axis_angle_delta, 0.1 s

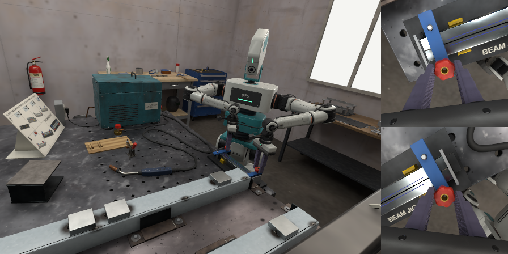R 326 -1 86, 0 0 -100, -91 -42 0, 37. L 452 231 87, 1 0 -100, -63 -77 -1, 37. Base. Camera 1529 366 719, -81 -44 -39, -51 85 10

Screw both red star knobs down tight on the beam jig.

right position: 0.0 0.0 0.1; rotation: 0.75 -0.64 0.19 0.5; gripper: 2.2
left position: -0.1 0.0 0.1; rotation: 0.03 0.61 0.79 0.5; gripper: 2.2
